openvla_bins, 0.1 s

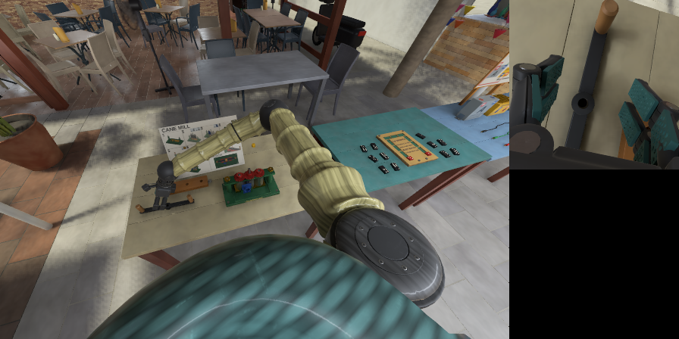R -469 150 864, -49 62 61, -22 -77 61, 76. Base. Head -33 51. Camera 842, 0 -63 -78

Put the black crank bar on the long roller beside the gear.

129 133 133 127 128 127 117 128 128 128 128 128
